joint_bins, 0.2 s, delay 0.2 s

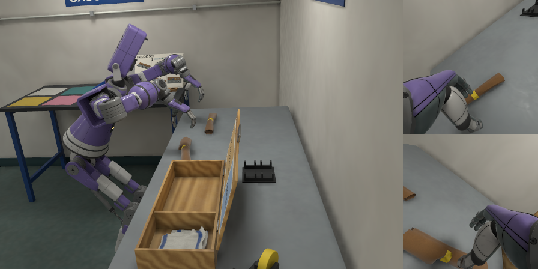R joints 143 63 -96 132 -109 80 -110, 470 -186 1013, 0 0 -100, 100 1 0, 70, tips 15 5 124, 21 89 125, 4 90 125, -13 90 122. L joints 135 60 -82 122 82 -91 62, 466 195 1033, -17 0 -98, -98 -1 17, 58, tips 15 -10 125, 21 -84 126, 4 -83 125, -13 -84 122. Torso joints 362. Base. Camera 789 -1861 1628, -13 92 -37, 99 11 -6

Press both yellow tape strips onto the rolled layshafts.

128 127 128 128 128 129 129 186 128 128 128 128 128 128 128 128 128 128 128 128 128 129 128 128 128 128 128 154 128 128 128 128 128 128 128 128 128 128 128 128 128 128 129 128
